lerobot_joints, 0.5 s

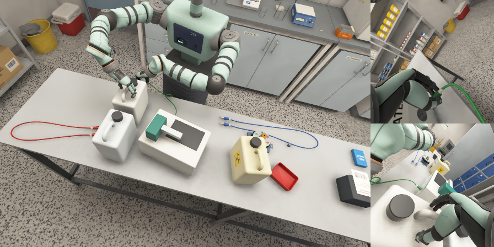R joints 98 43 -67 65 143 -85 -18, 586 -52 188, 0 0 -100, 11 99 0, 60, tips 13 3 105, 20 75 105, 5 75 105. L joints 89 32 -74 107 83 -66 38, 428 -95 57, 14 4 -99, -25 97 0, 10, tips 13 -27 104, 20 -49 105, 6 -50 105. Torso joints 238. Base. Camera 990 392 853, -50 -17 -85, -48 87 11
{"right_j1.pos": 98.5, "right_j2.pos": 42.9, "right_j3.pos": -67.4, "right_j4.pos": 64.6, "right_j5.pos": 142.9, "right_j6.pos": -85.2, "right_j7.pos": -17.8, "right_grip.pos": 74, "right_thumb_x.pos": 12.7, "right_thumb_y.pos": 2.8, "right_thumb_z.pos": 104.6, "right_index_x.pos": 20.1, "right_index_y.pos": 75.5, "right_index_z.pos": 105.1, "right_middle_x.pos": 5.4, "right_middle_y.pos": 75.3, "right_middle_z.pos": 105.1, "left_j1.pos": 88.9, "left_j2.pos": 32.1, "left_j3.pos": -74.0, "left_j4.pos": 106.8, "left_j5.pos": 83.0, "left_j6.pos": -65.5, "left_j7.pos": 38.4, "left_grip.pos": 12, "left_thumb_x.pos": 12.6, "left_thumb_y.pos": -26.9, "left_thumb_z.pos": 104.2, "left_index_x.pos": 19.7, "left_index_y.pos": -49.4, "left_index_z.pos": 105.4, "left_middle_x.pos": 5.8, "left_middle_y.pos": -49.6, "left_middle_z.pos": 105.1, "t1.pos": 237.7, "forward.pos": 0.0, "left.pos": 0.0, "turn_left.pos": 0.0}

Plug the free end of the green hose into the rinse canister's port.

{"right_j1.pos": 97.0, "right_j2.pos": 42.7, "right_j3.pos": -67.3, "right_j4.pos": 65.0, "right_j5.pos": 141.6, "right_j6.pos": -84.0, "right_j7.pos": -18.7, "right_grip.pos": 75, "right_thumb_x.pos": 12.7, "right_thumb_y.pos": 2.9, "right_thumb_z.pos": 104.6, "right_index_x.pos": 20.0, "right_index_y.pos": 75.3, "right_index_z.pos": 104.9, "right_middle_x.pos": 5.9, "right_middle_y.pos": 76.7, "right_middle_z.pos": 105.6, "left_j1.pos": 88.8, "left_j2.pos": 32.0, "left_j3.pos": -74.0, "left_j4.pos": 106.5, "left_j5.pos": 83.0, "left_j6.pos": -65.4, "left_j7.pos": 38.1, "left_grip.pos": 0, "left_thumb_x.pos": 14.6, "left_thumb_y.pos": -40.9, "left_thumb_z.pos": 100.2, "left_index_x.pos": 19.1, "left_index_y.pos": -43.5, "left_index_z.pos": 103.3, "left_middle_x.pos": 5.0, "left_middle_y.pos": -41.8, "left_middle_z.pos": 101.5, "t1.pos": 237.4, "forward.pos": -0.1, "left.pos": 0.1, "turn_left.pos": 0.0}
